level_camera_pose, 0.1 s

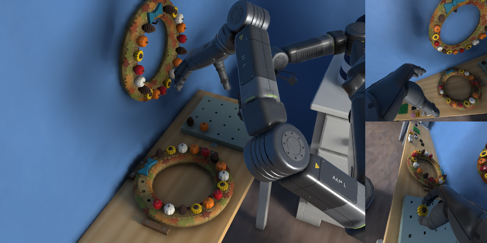R 197 1021 1168, 0 100 0, -81 0 -58, 31, tips 15 20 125, 24 64 126, 6 68 125, -10 40 66, -22 39 60. L 21 657 885, 0 100 0, 97 0 -23, 96, tips 15 12 123, 21 -106 124, 4 -106 125, -13 -107 122, -28 -104 102. Base. Camera 1139, -3 66 75, 100 5 0
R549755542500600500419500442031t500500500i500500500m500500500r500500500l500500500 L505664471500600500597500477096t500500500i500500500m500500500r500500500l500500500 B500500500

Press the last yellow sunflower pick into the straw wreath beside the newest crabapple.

R543749537500600500417500445011t503527493i498490496m499489496r500500497l501500497
